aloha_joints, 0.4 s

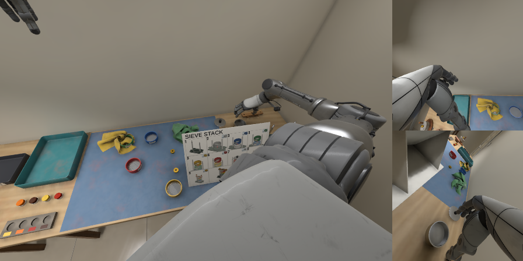R joints -24 67 14 86 102 -56 -82, 363 -718 132, 15 -20 -97, 67 74 -4, 91, tips 10 -2 134, 25 105 135, 6 105 135, -11 105 131. L joints 106 29 -61 83 71 -98 73, 691 -61 670, 0 0 -100, -100 0 0, 104, tips 9 10 133, 25 -112 135, 7 -113 135, -11 -113 131. Torso joints 890. Base. Head -43 52. Camera 109 -56 782, 45 -43 -79, -69 -73 0
[1.858, 0.513, -1.066, 1.455, 1.240, -1.702, 1.280, 1.00, 0.009, 0.010, 0.133, 0.025, -0.112, 0.135, 0.007, -0.113, 0.135, -0.011, -0.113, 0.131, -0.423, 1.174, 0.252, 1.498, 1.783, -0.969, -1.435, 0.87, 0.010, -0.002, 0.134, 0.025, 0.105, 0.135, 0.006, 0.105, 0.135, -0.011, 0.105, 0.131, 0.890, 0.000, 0.000, 0.000, -0.758, 0.900]

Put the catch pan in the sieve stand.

[1.858, 0.516, -1.064, 1.460, 1.242, -1.704, 1.282, 1.00, 0.009, 0.010, 0.133, 0.025, -0.112, 0.135, 0.006, -0.113, 0.135, -0.011, -0.113, 0.131, -0.052, 1.096, 0.056, 1.018, 1.829, -1.256, -1.599, 0.88, 0.009, -0.002, 0.134, 0.025, 0.105, 0.135, 0.006, 0.105, 0.135, -0.011, 0.105, 0.131, 0.890, 0.000, 0.000, 0.001, -0.757, 0.900]
